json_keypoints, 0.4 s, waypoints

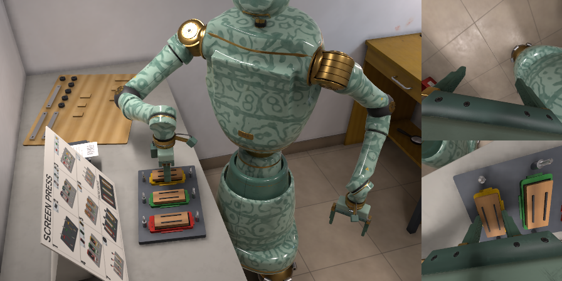R 439 -145 841, 1 0 -100, 80 60 0, 43. L 83 406 527, 1 0 -100, 0 -100 0, 110. Base. Camera 1240 459 1744, -69 -38 -61, -48 87 0
{"right": {"points": [438.5, -144.4, 960.8, 414.1, -163.6, 840.6, 464.6, -126.0, 840.9]}, "left": {"points": [82.3, 406.2, 647.4, 83.1, 341.4, 527.3, 83.3, 471.4, 527.5]}, "base": [0.0, 0.0, 0.000]}

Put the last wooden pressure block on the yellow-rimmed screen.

{"right": {"points": [439.1, -144.3, 956.5, 416.3, -162.4, 836.4, 463.7, -127.0, 836.6]}, "base": [0.1, 0.0, 0.000]}
